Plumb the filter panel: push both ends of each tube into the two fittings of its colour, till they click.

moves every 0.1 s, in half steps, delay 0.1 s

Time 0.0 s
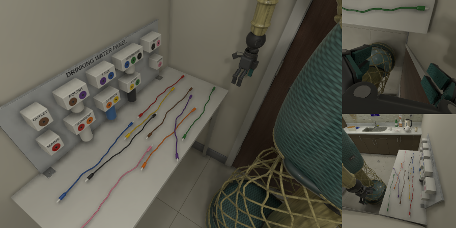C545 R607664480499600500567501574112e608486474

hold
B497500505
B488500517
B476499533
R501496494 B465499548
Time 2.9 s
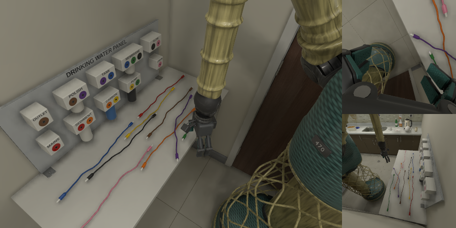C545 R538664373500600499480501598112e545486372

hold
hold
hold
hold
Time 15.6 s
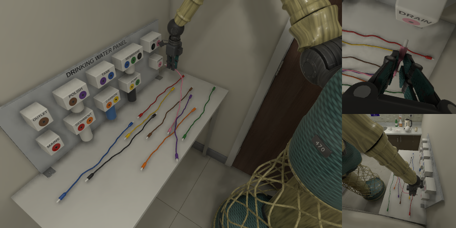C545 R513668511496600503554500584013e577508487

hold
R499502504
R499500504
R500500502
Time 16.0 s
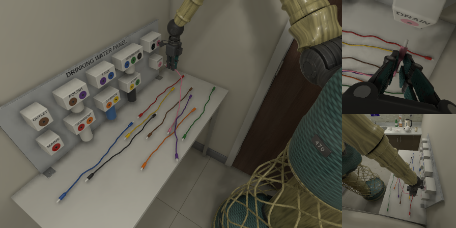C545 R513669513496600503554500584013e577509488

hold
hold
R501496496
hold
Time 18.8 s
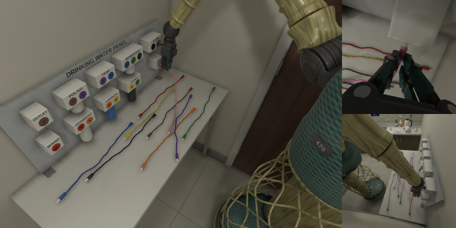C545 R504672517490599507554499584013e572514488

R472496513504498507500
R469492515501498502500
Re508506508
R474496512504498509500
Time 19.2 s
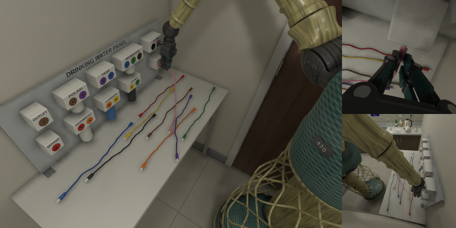C545 R504672517491599507554499584013e571514488

hold
hold
R475500510507500512500
R475502510510500517500
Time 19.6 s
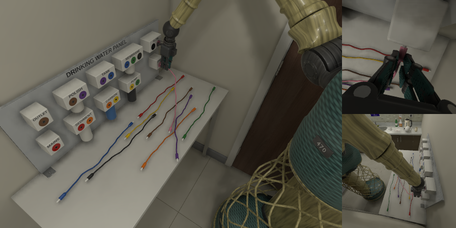C545 R504672517489599507554500584013e573515490

R477502509511498515500
R477502509507498512500
R477498511503498505500
R476494513498498500500
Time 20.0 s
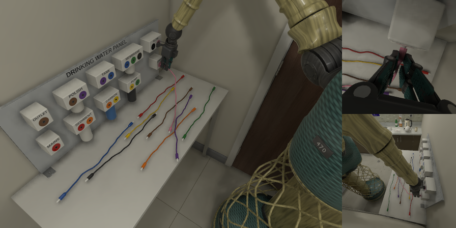C545 R503672517483598512554499584013e569512486

R476492513495498495500
R476492513495500495500
R475496510500500502500
R477500511504498507500
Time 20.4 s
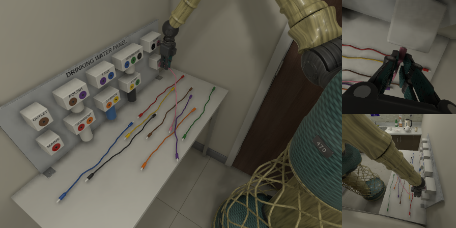C545 R503671518491599506554500584013e573515490

R477500511
hold
hold
hold
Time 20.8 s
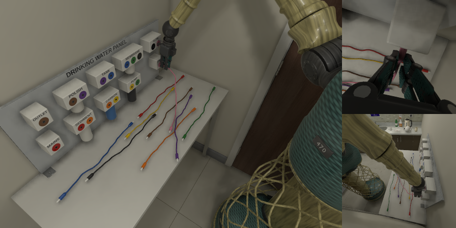C545 R503671518489599508554499584013e572515489

hold
R479498509503500505500
hold
hold
R486498505
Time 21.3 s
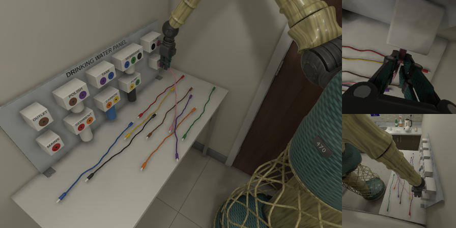C545 R502671518489599508554499584013e572515489

R491498502503500505513
R494498500
hold
hold
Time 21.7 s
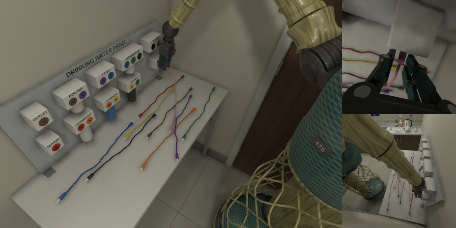C545 R501671518487599509554499584026e572514488

R502496499500500500503
R499486498
R493476496500498500500
R498462483500492500500
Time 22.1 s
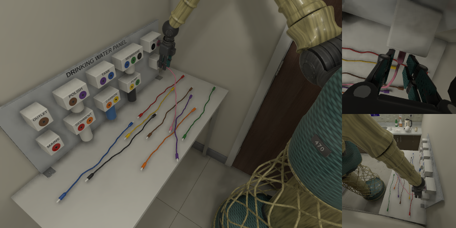C545 R501671518487599509554500584029e572513488

R504450468500486500500
R512452443499474496500
R520466422499464496500
R520484404499452496500e509482490
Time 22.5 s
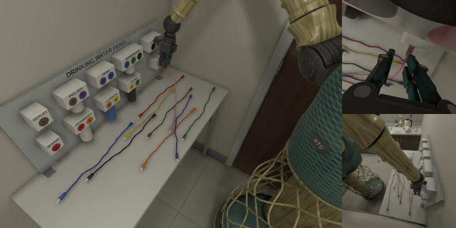C545 R503662511486599506541500591029e576506485

R519504391500442494500e500498498
R519522383500434494500e497518512
R518534381498428493500
R517542385500424494500
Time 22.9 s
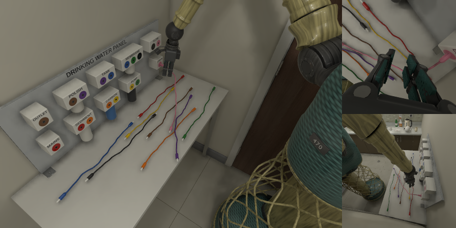C545 R507664487488599501496499600029e576501480

R516546388500424494500
R513548392500424494500e460536504
R514550394500424494500e449534491
R514554394501428496500e432530468
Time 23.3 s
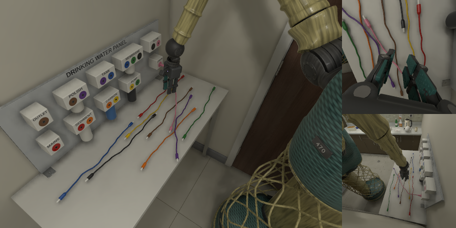C545 R510673462494600497442499582029e567507479

R515554392501432496500e416528448
R513554398501438496500e409530436
R512556412502448499500e411536434
R511554433502460499500e433544456
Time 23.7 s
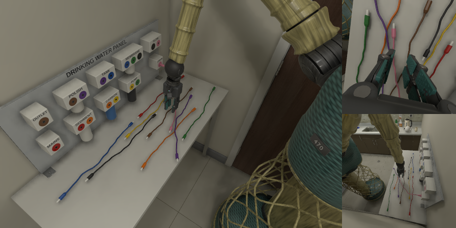C545 R513685442498600496410500545029e548512467

R509548455500470500500e450540469
R505536481498482500500e465528475
R501526494498492500500e477518484
R499512496
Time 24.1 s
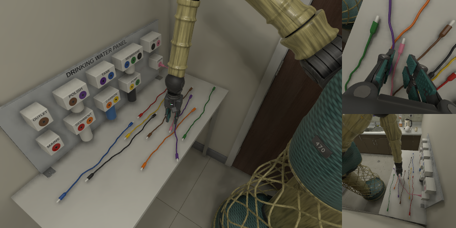C545 R514694433500600497403500526029e536520457

hold
R501496496
hold
R501500502
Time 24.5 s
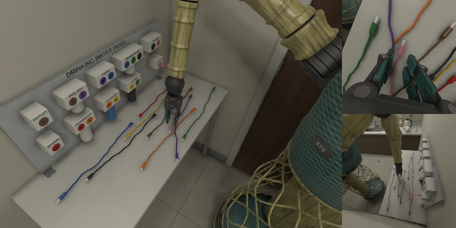C545 R514695432499600497403500526029e534521456

hold
R500512498500498500494
R499536498500496500500
R497550497500496500500
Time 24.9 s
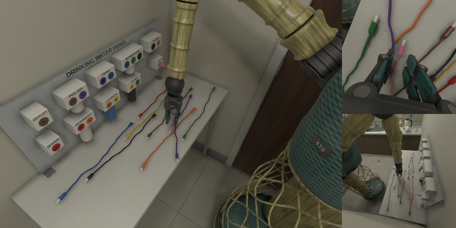C545 R514697433499600497403500525025e533522456

R496544499
R491526502
R481508503e496512501
R481504503e503512513
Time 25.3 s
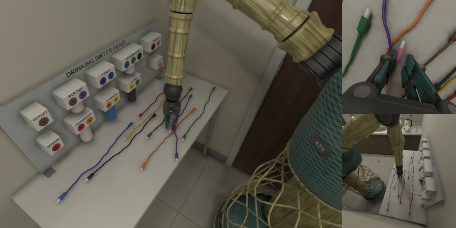C545 R512705433499600496403500524023e529530455

R489510501e508518527
R498512501e506518524
Re503510511
R500502500500500500490
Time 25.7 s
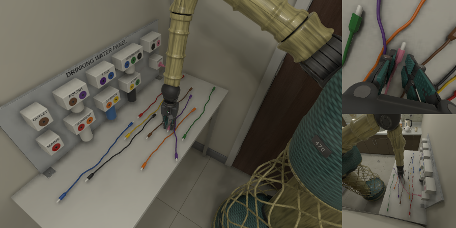C545 R510707433499600497403500524023e530533459

R500502498500500500490
R502504499500500500482
R502502500
hold
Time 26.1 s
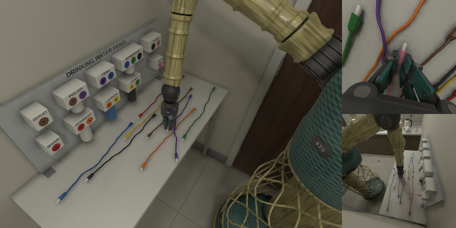C545 R510707433499600497403500523013e530533459

hold
hold
hold
R502490500500504500500
R503474505500508500500
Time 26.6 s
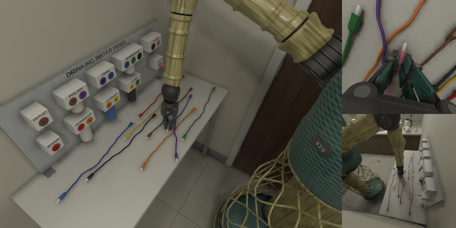C545 R510707433499600497403500524013e530533459

R505450514500514500500e532458519
R507432522500524500500e552446532
R510416534502536500500e564430531
R513406545502544499500e561412503
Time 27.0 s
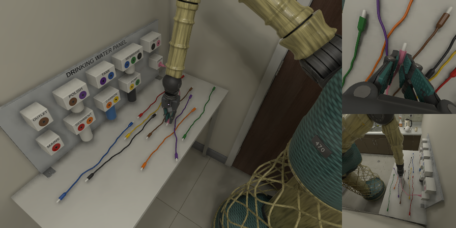C545 R511695437498600497407500538013e537525463

R516400560502554499500e560402484
R517400572502562500500e568404484
R519402581502568500500e583418507
R520406585502568499500e595432524
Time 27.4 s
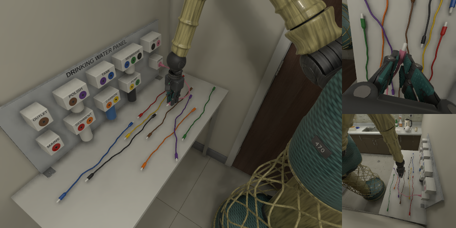C545 R515674451497600498431499572013e551505463

R520414585500568498500e595442526
R521420582500566500500e587448516
R520424577502562500500e575452505
R518430575502558499500e565458498
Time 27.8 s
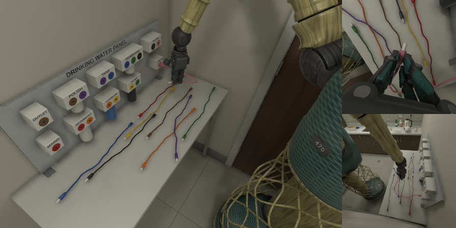C545 R519656469497600498474501596013e572492468

R517438572502554499500e547464487
R513444569502550499500e521462466
R506450566502544499500e504468460
R499456562502540500500e496478466
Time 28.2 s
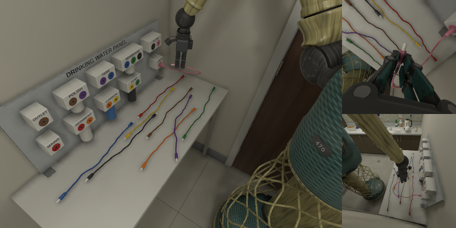C545 R522644484497600500513500599013e583483466

R493464560500536500500e488486472
R488470557500532500500e487494484
R479478550500528500500e489504495
R474484545502524500500e485508500
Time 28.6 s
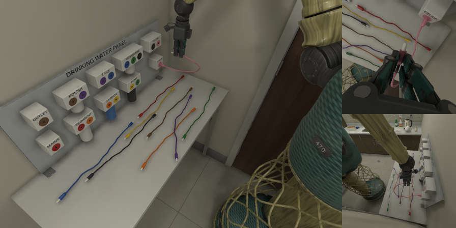C545 R520636497498600500538500592013e582480461

R472488536502520500500
R472490530502516500500
R473496526500512500500
R474498522500508500500
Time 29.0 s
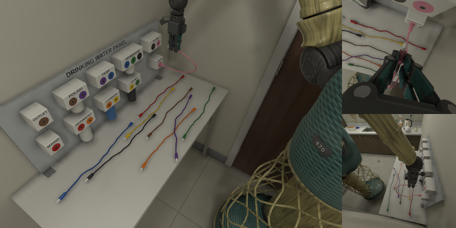C545 R514634505498600501551500586013e579482461

R479498517
R482498512502502500500
R488498505
R493498502
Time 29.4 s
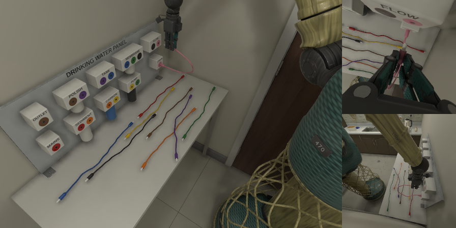C545 R510634509498600502554500584013e576485462

R498498501
hold
hold
hold
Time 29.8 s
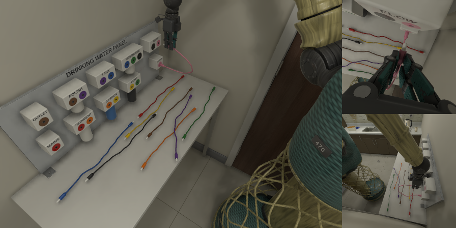C545 R509634509498600502554500584013e575485463

hold
hold
R500498498
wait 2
R498502501503500505500
R492506506504500507500
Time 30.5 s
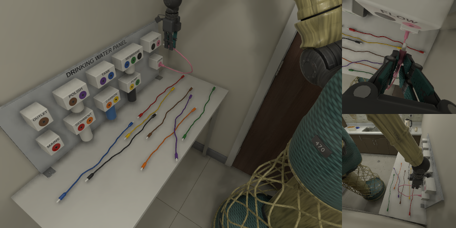C545 R509634509498600502554500584013e575485462

R485506511
R478502513501500502500
R476500513
R478498513
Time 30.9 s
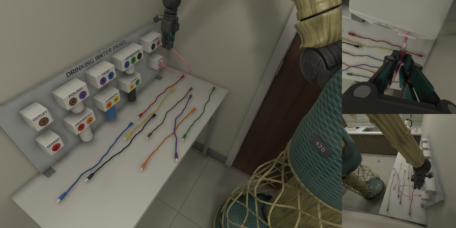C545 R505635512494600504554500584013e574486464

R483498510
R483498508
R491498504
hold
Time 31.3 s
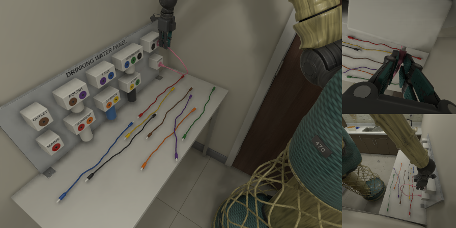C545 R501635514495600504554500584013e572489465

hold
R488496505499500498500
R481494510
R479496511
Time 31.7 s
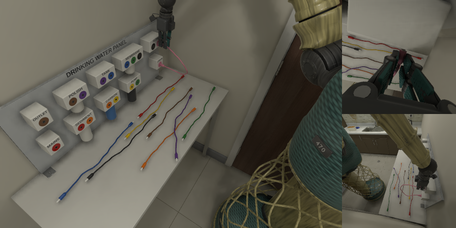C545 R500635515497600502554500584013e571490465

R481498512503498505500
R479500509509498513500
R484502506510500517500
R482500508508500510500
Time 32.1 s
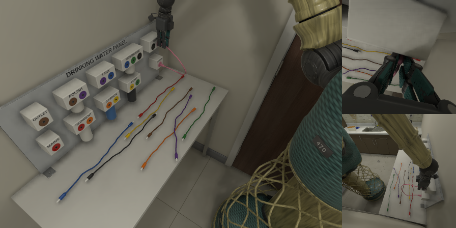C545 R499635516494600505554499584013e570491466

R482498508501500502500
hold
R482498508501498504500
hold
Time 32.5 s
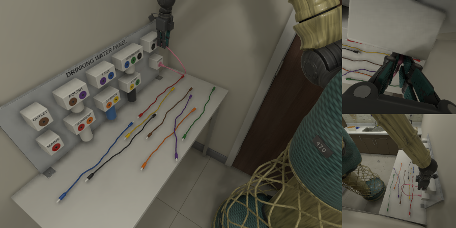C545 R499635516494600505554499584013e570490465

hold
R489498503
R494500499503500505513
R496500499
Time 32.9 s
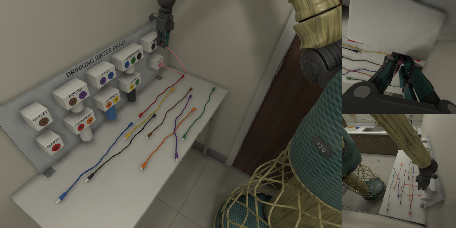C545 R499635516494600504554500584013e571490466

R500500498
hold
R502494499500500500503
R496488501
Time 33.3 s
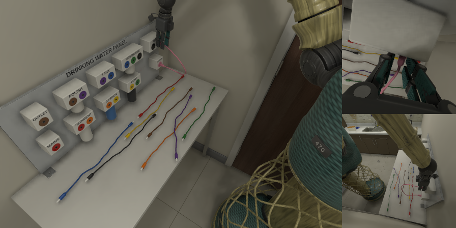C545 R498635516492600505554500584029e571490465

R490480499500498500500
R493472488500496500500
R494466476501492502500
R494476457501484502500
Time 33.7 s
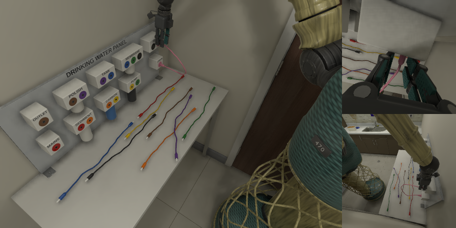C545 R497631515493600504552500585029e572488464

R495496439500476500500
R492524426500466498500
R490550419500456498500e489516510
R489574413499448498500
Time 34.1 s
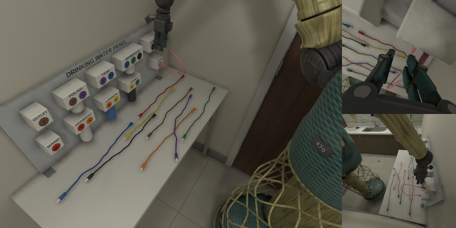C545 R496633501492600504533499594029e573486461

R490584411498442500500
R488588408498438500500
R487590406499436498500
R478590410500434498500
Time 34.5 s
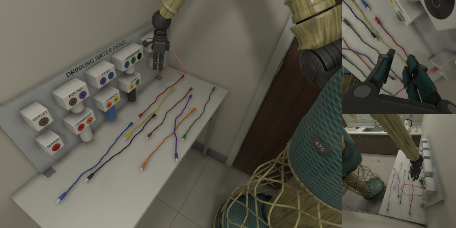C545 R493651482492600499489500599029e566493465

R469592418500436498500
R458596430498438500500
R452600438498440500500
R449598450500446500500
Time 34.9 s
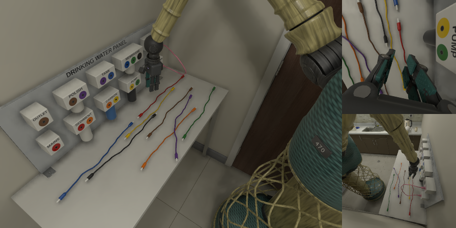C545 R485672465495600497444500583029e552508466

R450592461500454500500
R460576471500464500500
R474562481500474500500
R484542490500486502500
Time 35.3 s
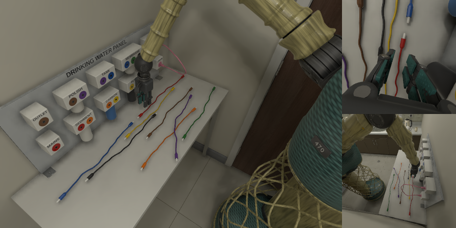C545 R476690457497600496421500561029e539527467

R491526496500494502500
R496510499
hold
hold
